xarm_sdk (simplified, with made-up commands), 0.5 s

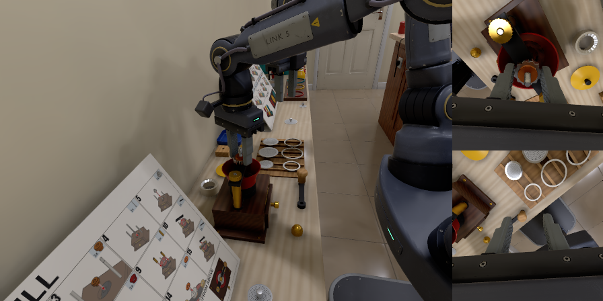R 427 -176 1053, 0 0 -100, -60 -80 0, 42. L 516 40 978, 0 0 -100, 81 -59 0, 36. Base. Camera 394 531 1285, 26 -83 -50, -96 -25 -9
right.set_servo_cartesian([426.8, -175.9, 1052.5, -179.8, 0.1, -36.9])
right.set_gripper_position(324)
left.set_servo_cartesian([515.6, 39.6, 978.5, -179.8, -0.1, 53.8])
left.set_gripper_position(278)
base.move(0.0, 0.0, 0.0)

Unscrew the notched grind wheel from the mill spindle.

right.set_servo_cartesian([427.0, -175.8, 1052.5, -179.8, 0.1, -36.8])
left.set_servo_cartesian([515.6, 39.6, 974.9, -179.8, 0.0, 111.3])
left.set_gripper_position(206)
base.move(0.2, 0.1, 0.0)
